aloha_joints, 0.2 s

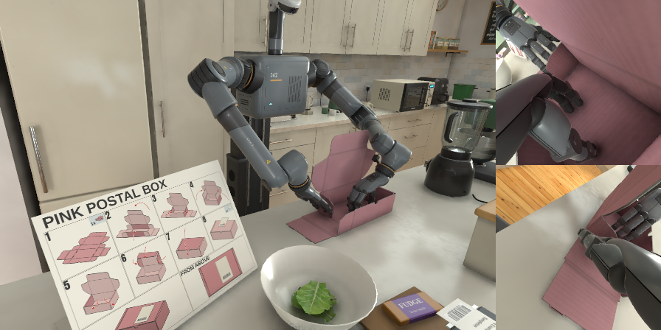R joints 75 68 -116 89 -36 36 82, 478 -214 943, 0 -13 -99, -3 99 -13, 26, tips 58 104 74, 33 141 99, 6 152 102, -22 144 97. L joints 40 33 -49 86 83 -70 -63, 527 37 934, 1 0 -100, 24 97 0, 60, tips 17 -8 124, 27 -85 125, 6 -85 125, -16 -85 121. Torso joints 814. Base. Camera 1090 -870 1448, -76 55 -35, 57 82 2
[0.696, 0.567, -0.853, 1.492, 1.448, -1.216, -1.096, 0.62, 0.017, -0.008, 0.124, 0.027, -0.085, 0.125, 0.006, -0.085, 0.125, -0.016, -0.085, 0.121, 1.302, 1.195, -2.023, 1.556, -0.633, 0.625, 1.439, 0.27, 0.058, 0.104, 0.074, 0.033, 0.141, 0.099, 0.006, 0.152, 0.102, -0.022, 0.144, 0.097, 0.814, 0.000, 0.000, 0.000]

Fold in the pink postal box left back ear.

[0.691, 0.554, -0.853, 1.457, 1.462, -1.211, -1.130, 0.47, 0.016, -0.014, 0.124, 0.027, -0.085, 0.125, 0.006, -0.086, 0.125, -0.016, -0.085, 0.121, 1.319, 1.061, -1.997, 1.438, -0.628, 0.720, 1.386, 0.29, 0.059, 0.103, 0.074, 0.033, 0.143, 0.096, 0.006, 0.153, 0.101, -0.022, 0.144, 0.097, 0.813, 0.000, 0.000, 0.000]
